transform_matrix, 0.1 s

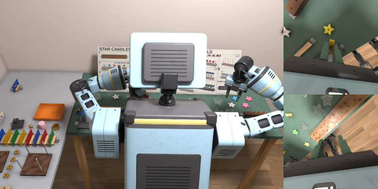R 350 -376 251, 0 0 -100, -51 -86 0, 44. L 445 131 115, 1 0 -100, -81 -58 -1, 12. Base. Camera -614 109 1164, 73 0 -68, 1 -100 1
right matrix: 0.860 -0.509 -0.005 0.350 -0.509 -0.860 -0.001 -0.376 -0.003 0.004 -1.000 0.251; gripper: 0.044
left matrix: 0.582 -0.813 0.011 0.445 -0.813 -0.582 -0.001 0.131 0.007 -0.008 -1.000 0.115; gripper: 0.012
base: 0.000 0.000 0.000

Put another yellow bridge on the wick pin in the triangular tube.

right matrix: 0.860 -0.509 -0.005 0.350 -0.509 -0.860 -0.003 -0.375 -0.003 0.005 -1.000 0.251
left matrix: 0.319 -0.948 0.002 0.416 -0.948 -0.319 0.006 0.186 -0.005 -0.004 -1.000 0.139; gripper: 0.000
